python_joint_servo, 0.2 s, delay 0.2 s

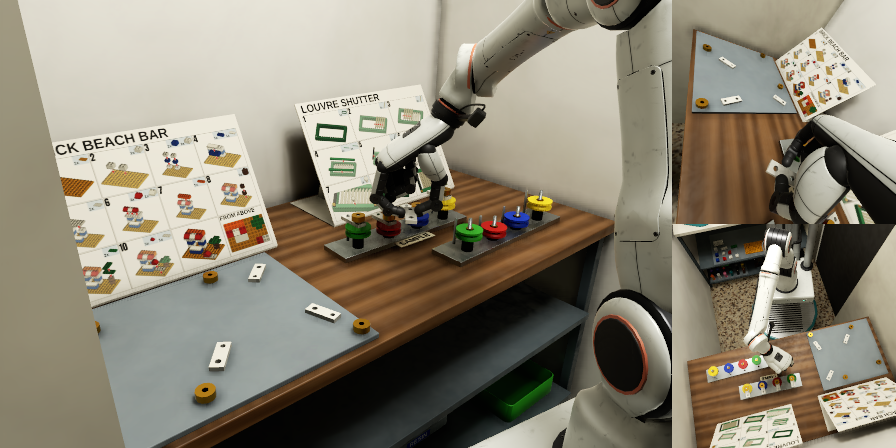R joints 18 16 99 15 70 -110, 601 -69 929, -6 -10 -99, 57 82 -11, 6, tips 25 47 155, 26 84 157, 9 64 89, -14 61 80, -31 59 72. Torso joints 427. Base. Camera -155 471 1330, 81 -41 -41, -45 -89 -1
arm.servo_j([0.320, 0.285, 1.732, 0.262, 1.223, -1.915])
arm.gripper.move(0.006)
arm.move_thumb(0.025, 0.047, 0.155)
arm.move_index(0.026, 0.084, 0.157)
arm.move_middle(0.009, 0.064, 0.089)
arm.move_ring(-0.014, 0.061, 0.080)
arm.move_little(-0.031, 0.059, 0.072)
torso.move(0.427)
base.move(0.000, 0.000, 0.000)

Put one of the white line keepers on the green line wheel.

arm.servo_j([0.384, 0.403, 1.566, 0.119, 1.493, -2.270])
arm.gripper.move(0.000)
arm.move_thumb(0.026, 0.054, 0.152)
arm.move_index(0.026, 0.079, 0.154)
arm.move_little(-0.030, 0.059, 0.073)
